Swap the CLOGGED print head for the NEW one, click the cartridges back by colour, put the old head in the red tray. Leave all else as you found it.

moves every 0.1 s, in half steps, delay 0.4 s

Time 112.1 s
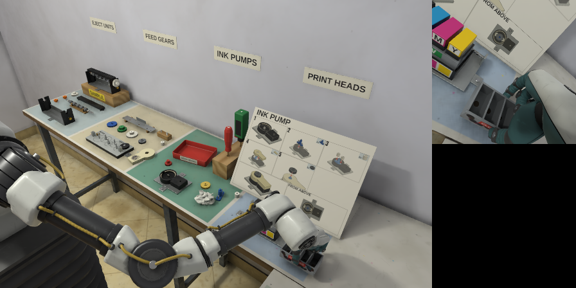C533 R553685397500600500565500576031t515516624i516580625m507544567r491540559l479540554e461642357

R408462565500490500500i508453482m500501498r500501499l500501499
R398484573501488502500
R396496576501488502500
R397498575501488502500r500501499
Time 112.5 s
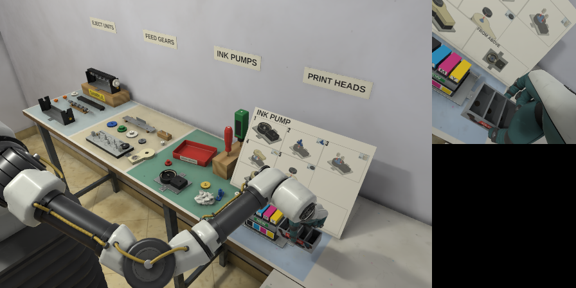C533 R546667403501600500561500579031t515516624i513579625m507544564r490541558l479541552e461634348

R397498575501486502500
R397498575501486502500
R401498578501486502500
R403498581501486502500
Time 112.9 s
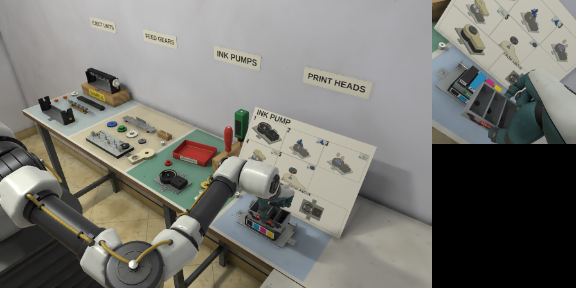C533 R526665416501600499555500584032t515516624i514579625m507545563r490542557l478542551e458624337

R411498584500486500500
R422496583500486500500
R430496585500488500500
R438496588500488500500
